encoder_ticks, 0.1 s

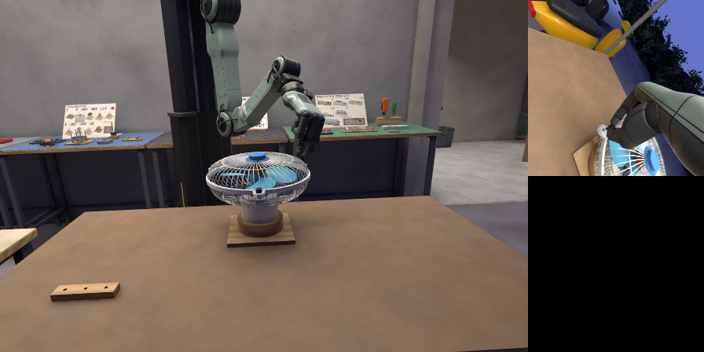R joints 1 -2 130 -19 -90 -1, 516 -72 203, -1 -27 -96, 98 -20 5, 0, tips 20 42 148, 22 69 150, 8 54 76, -14 52 67. Torso joints 785. Base. Camera 1068 -725 390, -71 64 -29, 68 73 -4
2057,2024,3533,1833,1025,2037,0,20,42,148,22,69,150,8,54,76,-14,52,67,785,0,0,2048

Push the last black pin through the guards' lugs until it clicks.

2057,2015,3522,1833,1044,2044,0,22,58,143,25,53,144,8,54,76,-14,52,67,785,0,0,2048
